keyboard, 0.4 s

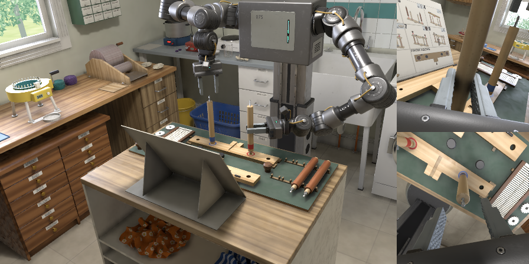R 1 548 1431, 0 100 0, -99 0 -17, 52. L 152 681 1320, -100 0 1, 1 0 100, 23. Base. Camera 826, -4 46 89, 100 8 0

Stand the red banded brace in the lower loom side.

L> d1 f5 w1 x23
